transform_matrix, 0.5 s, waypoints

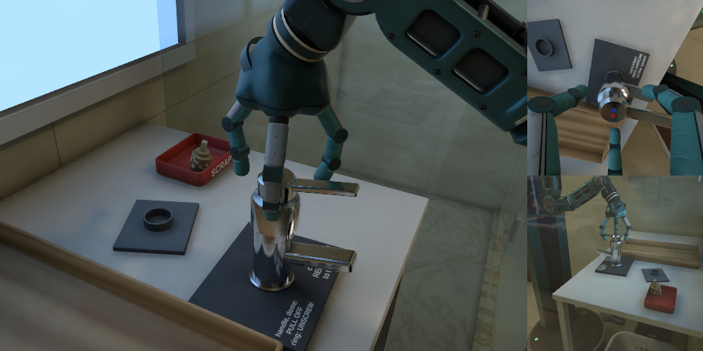R 335 136 158, 0 0 -100, -97 -22 0, 90, tips 0 -53 153, 46 26 153, -46 27 152. Base. Camera -2 442 434, 66 -55 -51, -63 -78 4
matrix: 0.224 -0.975 0.002 0.335 -0.975 -0.224 -0.003 0.136 0.003 -0.002 -1.000 0.158; gripper: 0.090; thumb: 0.000 -0.053 0.153; index: 0.046 0.026 0.153; middle: -0.046 0.027 0.152
base: 0.000 0.000 0.000

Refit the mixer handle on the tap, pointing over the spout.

matrix: 0.167 -0.986 0.003 0.335 -0.986 -0.167 -0.002 0.129 0.002 -0.003 -1.000 0.206; thumb: 0.000 -0.053 0.152; index: 0.046 0.026 0.152; middle: -0.046 0.026 0.152
